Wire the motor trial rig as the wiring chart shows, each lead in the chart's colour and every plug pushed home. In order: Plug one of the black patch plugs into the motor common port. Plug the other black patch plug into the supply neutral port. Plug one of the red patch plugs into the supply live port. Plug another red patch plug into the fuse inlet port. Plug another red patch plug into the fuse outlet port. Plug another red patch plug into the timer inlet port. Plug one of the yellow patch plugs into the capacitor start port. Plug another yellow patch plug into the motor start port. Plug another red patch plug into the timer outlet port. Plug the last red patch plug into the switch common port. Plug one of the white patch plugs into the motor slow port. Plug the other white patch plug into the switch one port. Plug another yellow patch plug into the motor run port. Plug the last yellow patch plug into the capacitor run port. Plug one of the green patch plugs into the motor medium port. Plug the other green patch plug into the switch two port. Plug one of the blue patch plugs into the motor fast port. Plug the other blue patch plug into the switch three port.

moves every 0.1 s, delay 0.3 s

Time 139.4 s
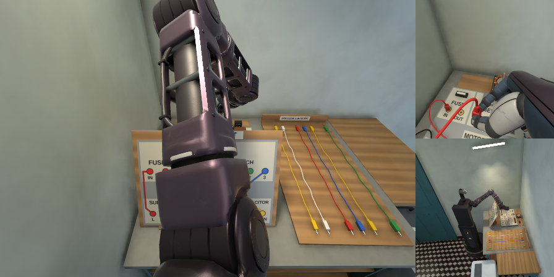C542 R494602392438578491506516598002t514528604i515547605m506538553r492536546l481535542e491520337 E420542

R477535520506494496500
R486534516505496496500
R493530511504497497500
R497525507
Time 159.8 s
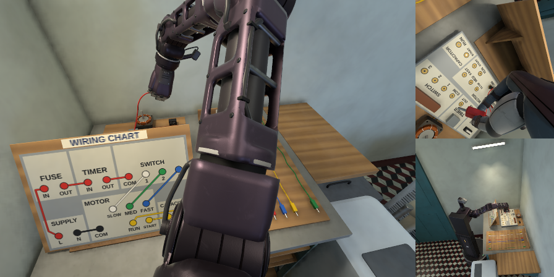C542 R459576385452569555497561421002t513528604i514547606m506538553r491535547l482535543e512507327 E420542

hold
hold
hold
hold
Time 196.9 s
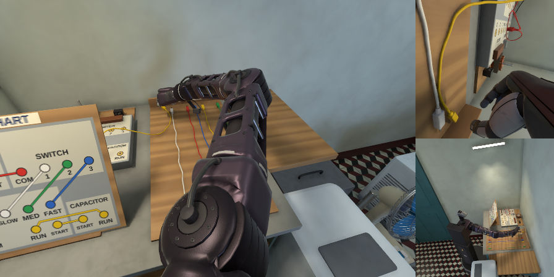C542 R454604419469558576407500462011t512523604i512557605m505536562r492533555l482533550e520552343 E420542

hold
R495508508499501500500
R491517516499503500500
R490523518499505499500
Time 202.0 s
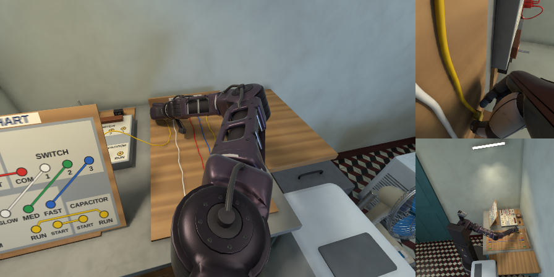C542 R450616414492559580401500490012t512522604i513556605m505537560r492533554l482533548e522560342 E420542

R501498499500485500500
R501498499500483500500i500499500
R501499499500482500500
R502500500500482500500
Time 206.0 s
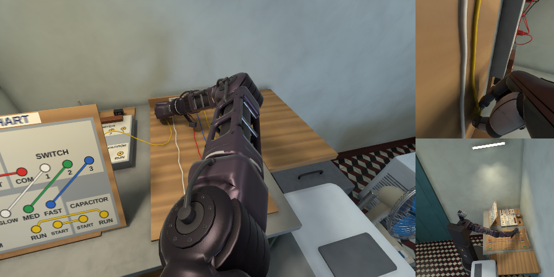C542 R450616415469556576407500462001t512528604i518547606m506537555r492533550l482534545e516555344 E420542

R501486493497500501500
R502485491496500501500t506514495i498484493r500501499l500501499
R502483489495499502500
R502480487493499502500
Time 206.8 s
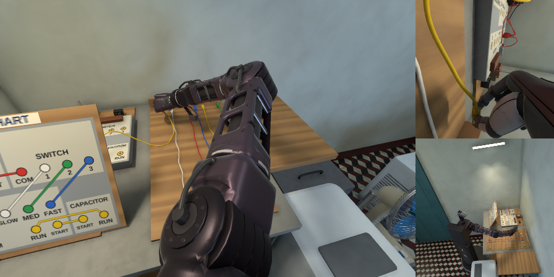C542 R452604409467564570408493462001t513529604i519547606m506538553r492535547l482535543e523546342 E420542

R502480485491500501500
R501484487493499501500
R501487489494499501500
R501489490495500501500
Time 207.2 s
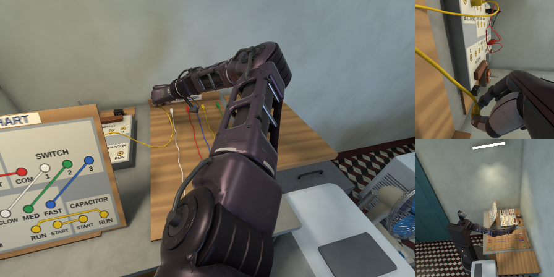C542 R453595402465572560408486463002t515528604i519547606m506538553r492536547l482535543e526536339 E420542

R501490490495500501500
R501491490495499500500e504496497
R502491489494499500500e503494497
R502488485493500501500
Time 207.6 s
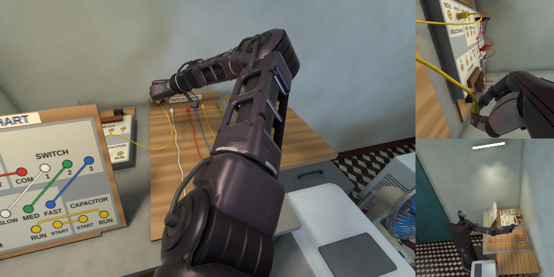C542 R454590398464576554408482464002t515528604i519547606m506538553r492536547l482535543e527531337 E420542

R502486482491500501500
R503484477489499500500
R503483474488499500500
R503482469486499499500
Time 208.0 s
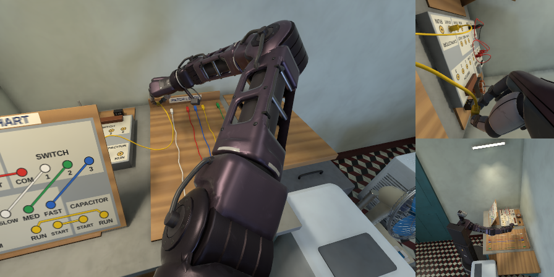C542 R454586392463580546409478466002t515528604i519547606m506538553r492536547l482535543e529527335 E420542

R502481466483500499500
R497481463481500498500
R491483462481500497500
R483487463481500497500
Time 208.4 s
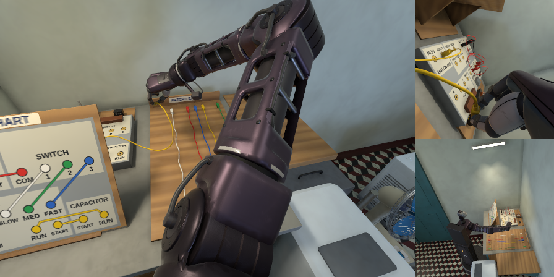C542 R456579380463588529409472470002t515528604i519547606m506538553r492536547l482535543e530518329 E420542

R475490464480500496500
R467492468480501495500
R462494473481502494500
R457495480481503494500
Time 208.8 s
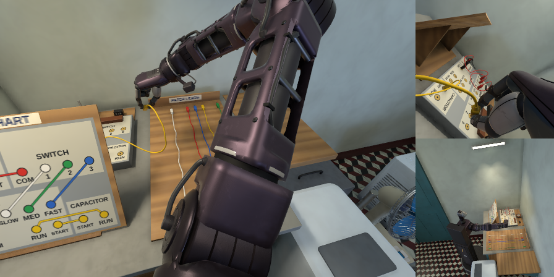C542 R450573365468594505407469479002t515528604i519547606m506538553r492536547l482535543e525509326 E420542

R453496485481503494500
R450499490482504493500
R449503492483505492500
R450511493483506492500
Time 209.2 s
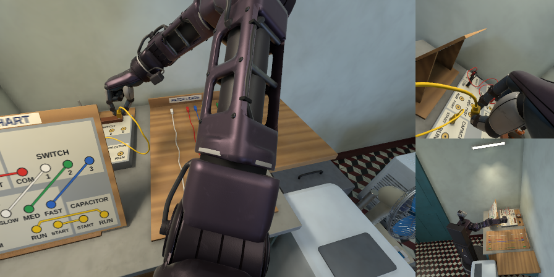C542 R434571355476595480404474490002t515528604i519547606m506538553r492536547l482535542e509507328 E420542

R453521494484506492500
R460534497485507492500
R468541499486508493500
R478542500489507494500
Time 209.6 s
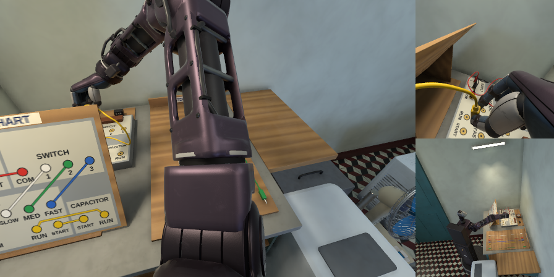C542 R414576351486590458401485502002t515528604i519547606m506538553r492536547l482535542e487512332 E420542

R486539502492506495500
R492533502495505497500
R495527502497503498500
R497515501
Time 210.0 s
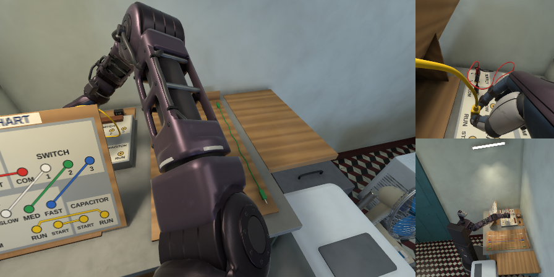C542 R404592351491583445401497512002t515528604i519547606m506538553r492536547l482535542e474525334 E420542

R499505500
hold
hold
hold
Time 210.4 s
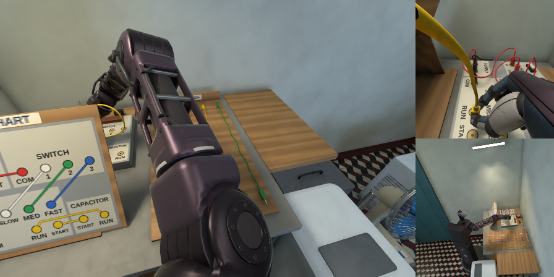C542 R402599352491581442401499514002t515528604i519547606m506538553r492536547l482535542e471531335 E420542

hold
R505504497503501500500
R509508496506501499500
R508508497505500499500
R504505498
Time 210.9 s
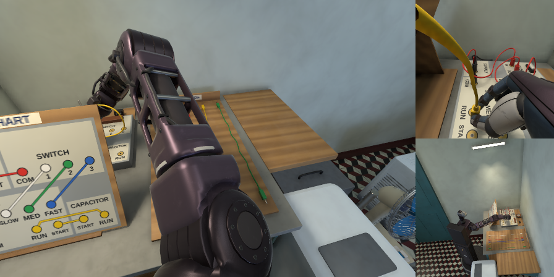C542 R402599352490582443401499515002t515528604i519547606m506538553r492536547l482535542e471531336 E420542

R501504499
R500504499
R500504499
R501504499
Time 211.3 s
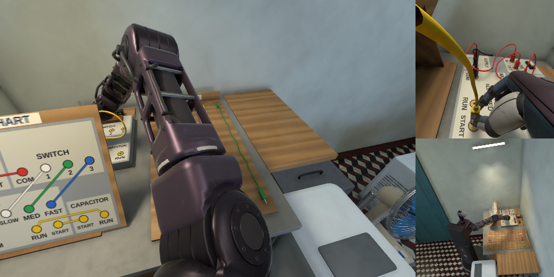C542 R405603351491584447401499515002t515528604i519547606m506538553r492536547l482535542e473530336 E420542

R501503499
R501503499
R500503499
hold
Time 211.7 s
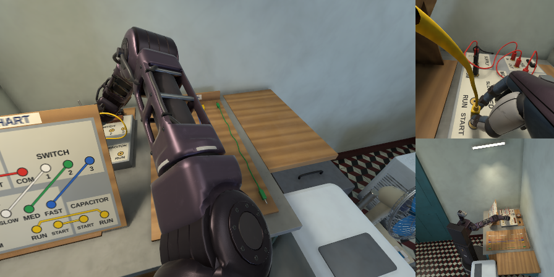C542 R405604351491584447401499515002t516528604i519547606m506538553r492536547l482535542e472531336 E420542

hold
hold
R500499498
R500496498
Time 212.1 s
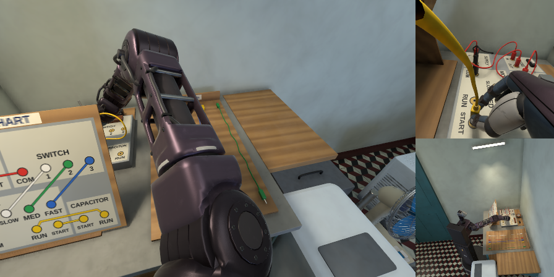C542 R405605351491584447401499515002t516528604i519547606m506538553r492536547l482535542e472532337 E420542

R500493498
R501492499
R501494499
hold
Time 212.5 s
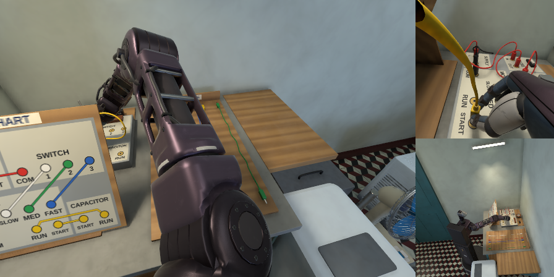C542 R405604351491584447401499515002t516528604i519547606m506538553r492536547l482535542e473530336 E420542

hold
hold
R501499499501500498500
R501499499502500496500
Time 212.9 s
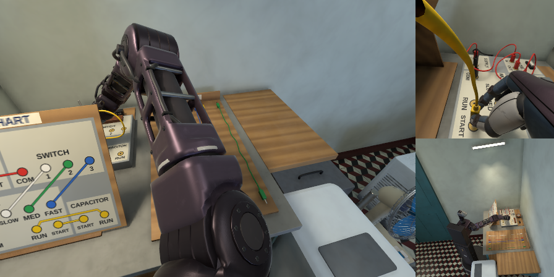C542 R405602351491584447401499515002t516528604i519547606m506538553r492536547l482535542e473529336 E420542

R500500498501500496500
R500502498
R501504499
R501504499
R500504499
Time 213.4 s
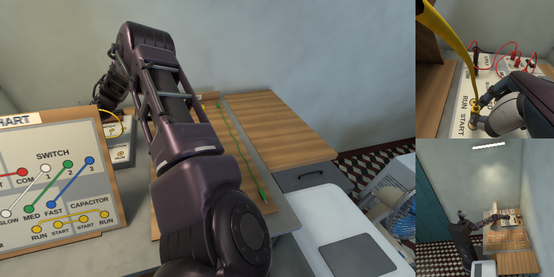C542 R405602351495585448401503515002t516528604i519547606m506538553r492536547l482535542e471529335 E420542

R500504499
R500504499
R501503499
hold
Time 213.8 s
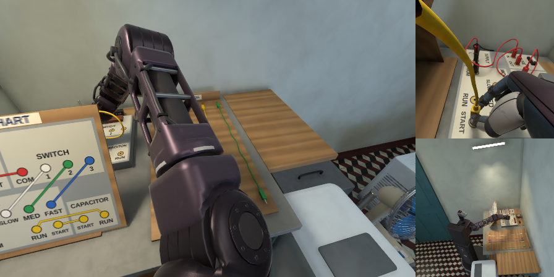C542 R405604351495585448401503515002t516528604i519547606m506538553r492536547l482535542e470530335 E420542

hold
hold
R499503498t504521491i500476487
R499505498t504527487i501471482
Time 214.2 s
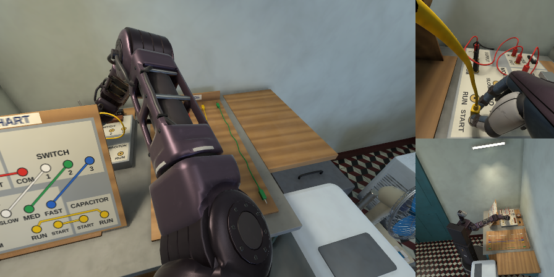C542 R405605351495585448401503515002t516528604i519547606m506538553r492536547l482535542e470531335 E420542

R499507498
R500508499t503528487i505473485
R501509499
R501511499t499528487i506475487
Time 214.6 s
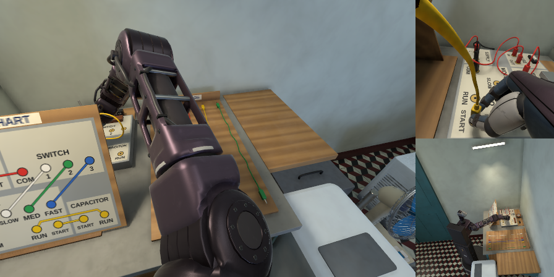C542 R404606351495585448401503515001t518528604i514546605m506538553r492536547l482535542e470532335 E420542

R501512498
R501512498t495528486i505476487
hold
Rt493528487
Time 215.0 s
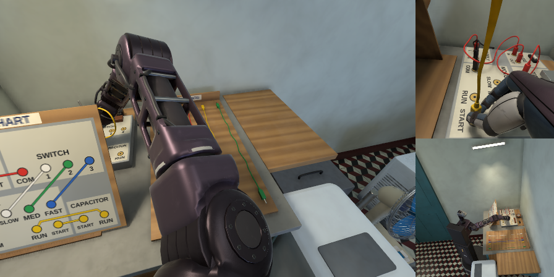C542 R404608352494585448401502515000t523528604i514544604m506538553r492536547l482535542e469533336 E420542

hold
hold
R501503498t496515495i503487494
R500499499500500500500t501500500i500499500
R500499498t500498500i499502500
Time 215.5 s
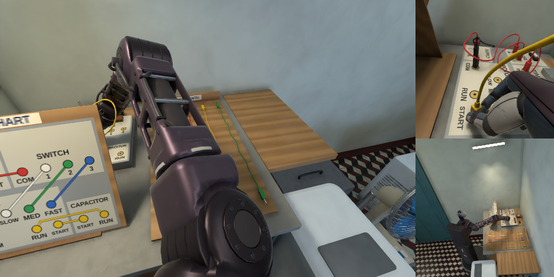C542 R404609352494585448401502515000t523528604i514544605m506538553r492536547l482535542e469534336 E420542

R500498498501500500500t500498499i495503499
R501495505505500499500t497495499i498509499m500499502r500500501l500500501
R501492515510500499500t493495500i498511500m500499506r500497503l500498504
R502492523515500498500t491496500i498508501m500499507r500498505l500499503
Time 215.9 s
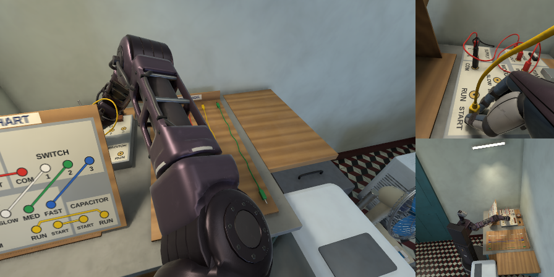C542 R404609351494585448401502515005t523524604i515547605m506538553r492536547l482535542e470533336 E420542

R502494528518500497500t493500501m500499506r500499503l500499505
R502496531520500497500t496502500m500500502r500500502
R502497533521500497500m500500502r500500502l501499503
R503498533521500497500l501499502
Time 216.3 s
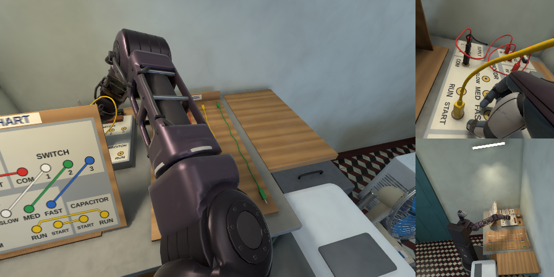C542 R405606361496593465401502516014t515520604i513557605m506536559r492534551l482533546e469530334 E420542

R504498534521500497500r500500502l500500501
R503496533520500497500m500500502r500500502l500500501
R503495532520500497500
R504494531521500497500
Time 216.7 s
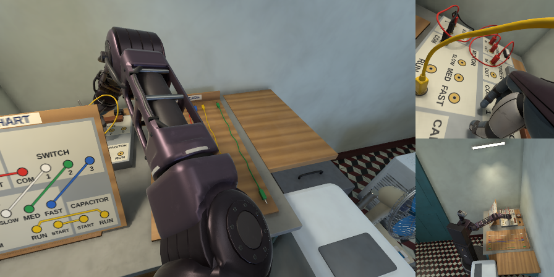C542 R406606376501600493401502516012t513522604i513557605m506536561r492534553l482533549e467530333 E420542

R504494529520500497500r500500501
R503495517513500498500
R501497506
hold
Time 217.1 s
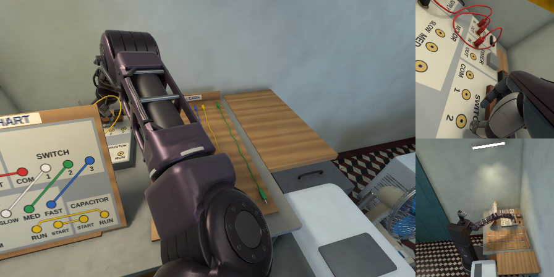C542 R408604390505598520401502516012t513522604i513557605m506536563r492533555l482533550e465530332 E420542

hold
R500495503507498500500
R499491508514495500500
R499488510518494500500
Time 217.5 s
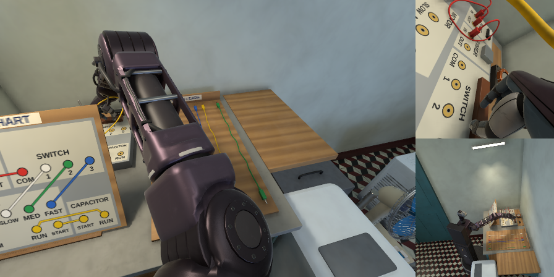C542 R408603392506597525401501516012t513522604i513557605m506536563r492533555l482533550e465530332 E420542

R499488510518494500500
R499488511518494499500
R499489511518493499500
R500490511518493500500
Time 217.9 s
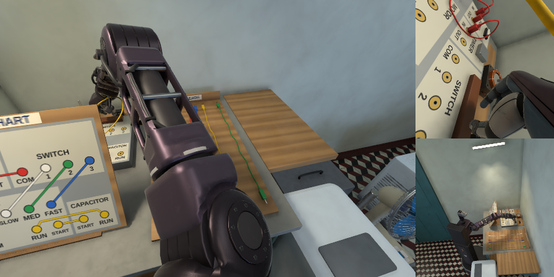C542 R407599396503589546400499509012t513522604i513557605m506536563r492533555l482533550e467527332 E420542

R501489511519493500500
R503489510518493500500
R506488510517492500500
R515487508515491501500
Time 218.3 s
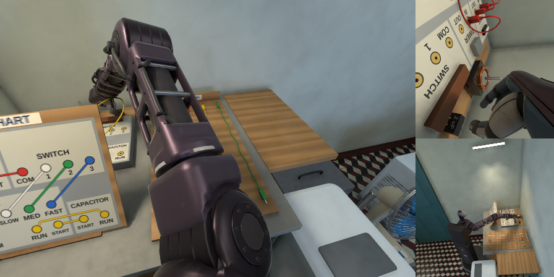C542 R407595402498574567400499499012t513522604i513556605m506536563r492533555l482533550e472527335 E420542

R523487505514489501500
R526489501510489501500
R524492499506490501500
R514495498503494500500
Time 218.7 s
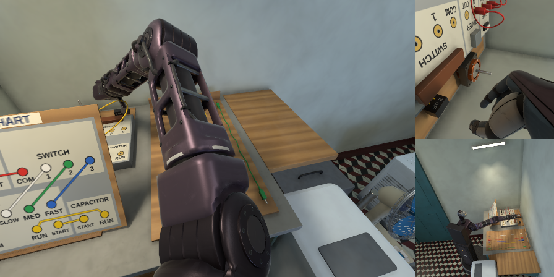C542 R412589406488558581401500486012t513522604i513556605m506536563r492533555l482533550e486530340 E420542

R505498498
hold
hold
hold
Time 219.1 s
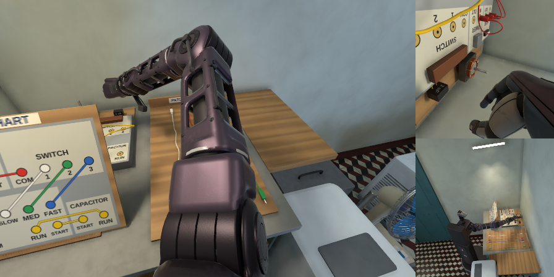C542 R417587406480553582403500477012t513522604i513556605m506536563r492533555l482533550e497532342 E420542

hold
hold
hold
R501499499
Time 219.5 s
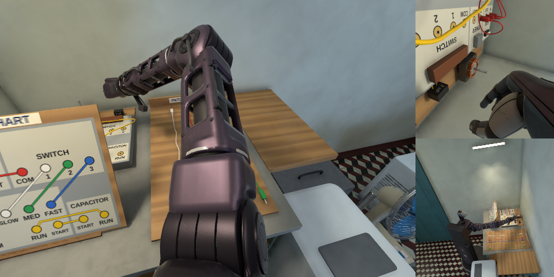C542 R417587406480553582403500477012t513522604i513556605m506536563r492533555l482533550e497532342 E420542

hold
hold
hold
hold
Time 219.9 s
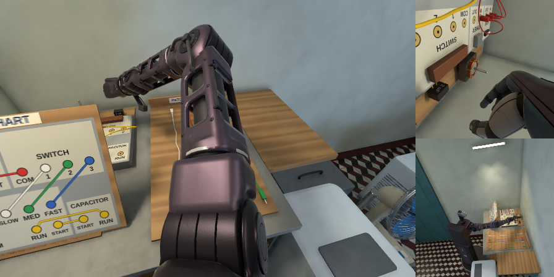C542 R418587406480553582403500477012t513522604i513556605m506536563r492533555l482533550e497532342 E420542

hold
hold
hold
hold
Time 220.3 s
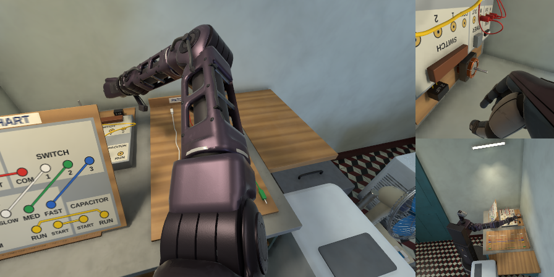C542 R418587406480553582403500477012t513522604i513556605m506536563r492533555l482533550e497532342 E420542

R509501497494503502500t499504500i500495500
R518502496487507504500
R522502495483508505500i501494500
R521502495482508505500t500504500i501494500
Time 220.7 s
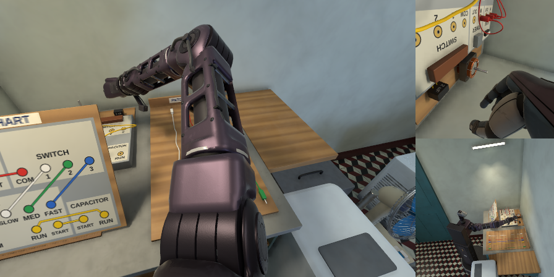C542 R419587406481555581402499478011t513523604i513556605m506536563r492533555l482533550e498532342 E420542

R520503494482509505500
R519504494483509505500t500504500
R518504494483509504500t500504500i500498500
R516504494483508504500t500501500
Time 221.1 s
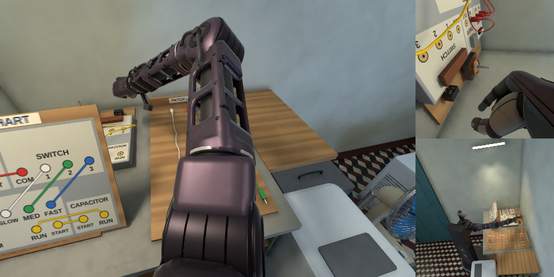C542 R427589404485572567401488491002t512527604i514549606m506536563r492533555l482533550e503528341 E420542

R515504493482508505500t501506498i501492497m500500499r500500499
R514505493482508505500t500502500i500499500m499500500r500501500
R514506493483509504500i500501500
R513506492483509504500r500500501
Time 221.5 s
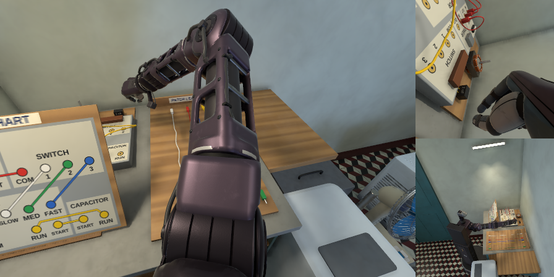C542 R434592401487586550402481507000t513531604i514546605m506536563r492533555l482533550e506526340 E420542

R511506491483508505500
R510506491483508505500
R509507491482508504500
R507507491483508504500
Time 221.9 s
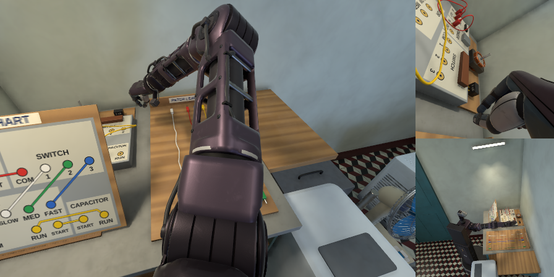C542 R439594398485595529405478524000t513532604i514546605m505536563r492534556l482533550e507524339 E420542

R506508491483509505500
R506508490483509505500
R505508490483508505500
R504509489483508504500
